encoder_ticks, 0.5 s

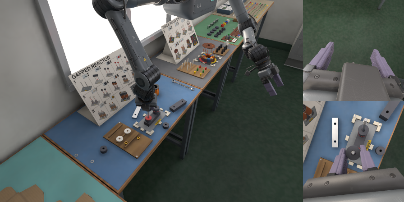R joints 11 99 -63 104 -52 22 146, 139 -509 128, -29 37 -88, 79 62 0, 33. L joints 34 15 -68 94 19 -75 51, 563 0 175, 71 1 -71, 0 -100 0, 94. Torso joints 544. Base. Camera 647 -1016 799, -52 54 -66, 73 68 -1
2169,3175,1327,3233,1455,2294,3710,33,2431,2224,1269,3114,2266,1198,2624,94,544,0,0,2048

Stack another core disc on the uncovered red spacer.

2150,3076,1323,3136,1459,2261,3674,27,2431,2224,1269,3113,2267,1198,2624,94,545,0,0,2048
